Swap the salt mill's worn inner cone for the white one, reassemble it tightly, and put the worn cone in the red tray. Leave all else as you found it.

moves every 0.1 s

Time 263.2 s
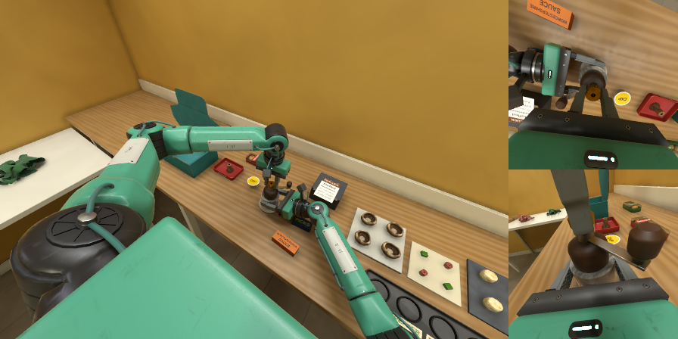C544 R514662375422526557559500581073e572643251 L517643373500600500419500558028e423586366 E537544

L501500498500554500500
L500500498500535500500
L500500497500514499500
hold
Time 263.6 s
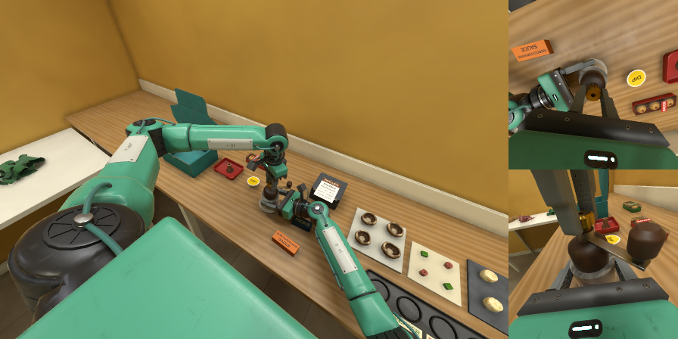C544 R514662375422526557559500581073e572643251 L517643373500600500459500591028e423584367 E537544

L501500497500500500500
hold
hold
L500500498500477499513
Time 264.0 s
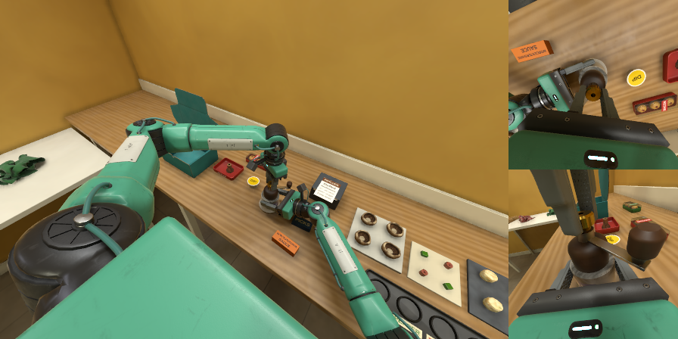C544 R514662375422526557559500581073e572643251 L517643373499600500459500591028e423584367 E537544

L500500498500453499500
L501499498500442499500
L501498498500442500500
L500498498500442500500
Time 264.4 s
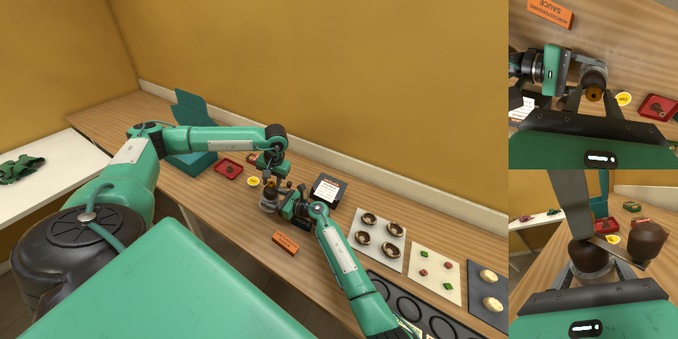C544 R514662375422526557559500581073e572643251 L517643373500600500409500541041e423587366 E537544

L500499498500442500500
L500499498500442500500e501502500
L500498498500442500500
L500498499500442500500
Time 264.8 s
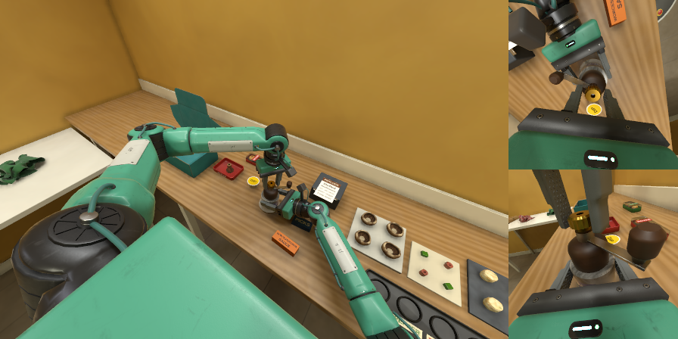C544 R514662375422526557559500581073e572643251 L517643373500600500409499460041e423588366 E537544

L500499498501442499500
L500499498501442500500
L500498498500442500500
L501498499500442499500
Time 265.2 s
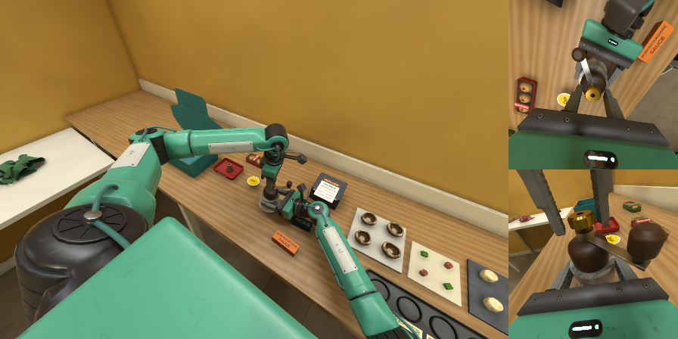C544 R514662375422526557559500581073e572643251 L517643372500600500468500405041e423591365 E537544

L500499498500442500500
L500499498500442500500
L500499498500442500500
L500498499501442500500
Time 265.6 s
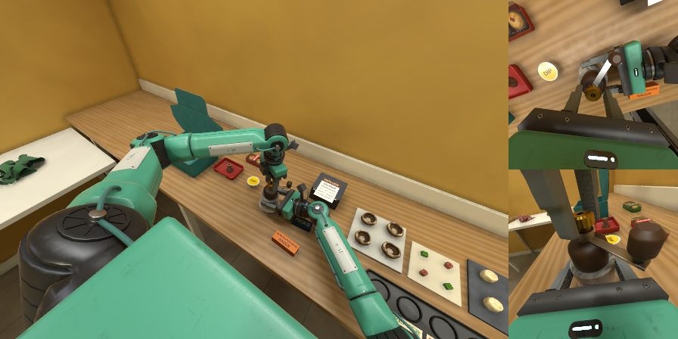C544 R514662375422526557559500581073e572643251 L517643373500600499549499413041e423594364 E537544

L500499498501442500500
L501499498501442500500
L501498498500442499500
L500498498500442499500
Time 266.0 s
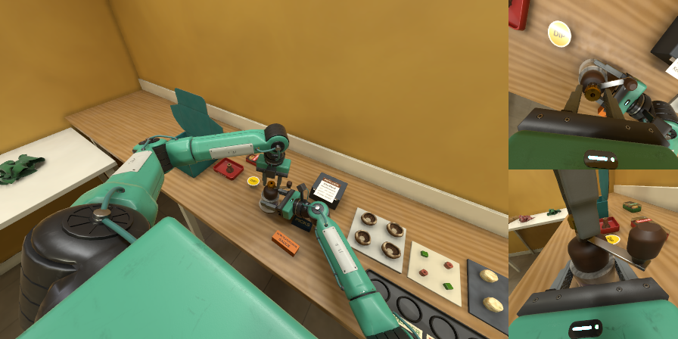C544 R514662375422526557559500581073e572643251 L517643372500600500597500478041e424598362 E537544

L499499498500442500500
L500499499500442500500
L500499499500443500500
L500498498500452500500
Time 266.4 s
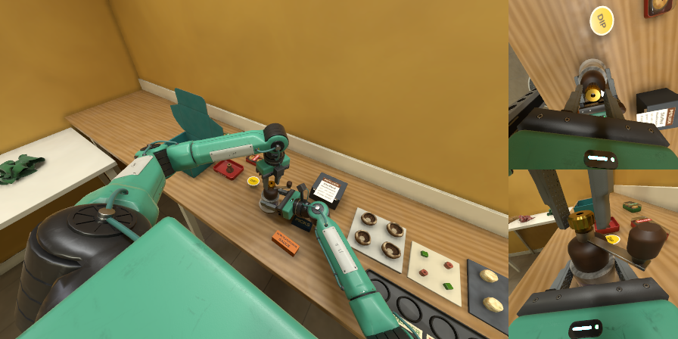C544 R514662375422526557559500581073e572643251 L517643373500600500582500557041e425602361 E537544

L500498498500465500480
L500499498500492500500
L500499498501519500500
L500499498501541500500
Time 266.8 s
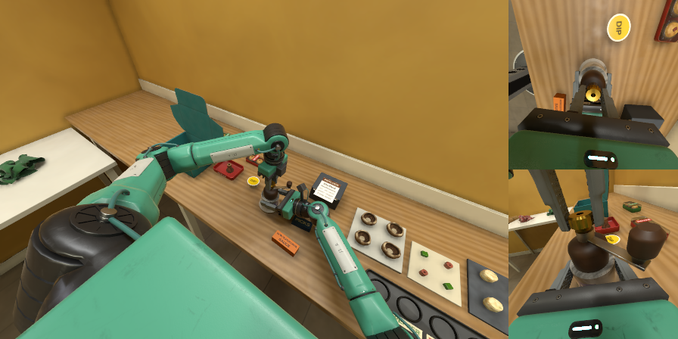C544 R514662375422526557559500581073e572643251 L517643373500600500572500569029e425603360 E537544

L501499498500552500500
L501499498500557501490
L500499498500558501500
L500499498500558500500
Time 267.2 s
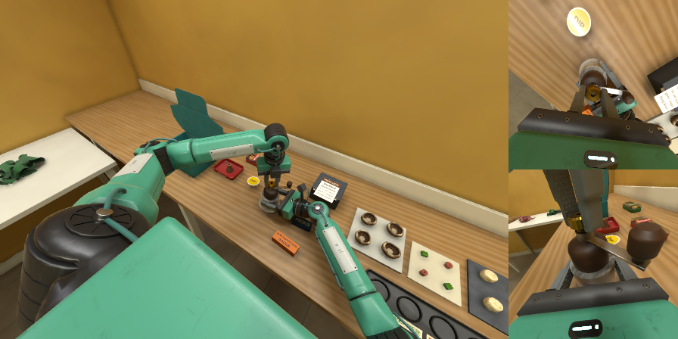C544 R514662375422525557559500581073e572643251 L517643373500600500600500498029e424599362 E537544

L500499498500558500500
L500499498501558500500
L500499498501558500500e500489504
L500499498501558501500
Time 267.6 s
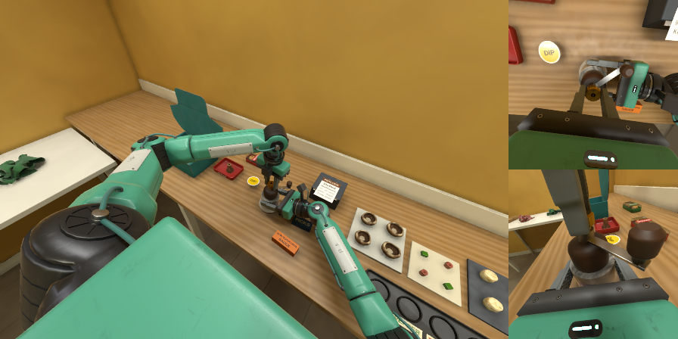C544 R514662375422526557559500581073e572643251 L517643373500600500566500425029e423595363 E537544

L500500498500558501500
L500500498500558500500
L500500498500558500500
L500500498501559500500
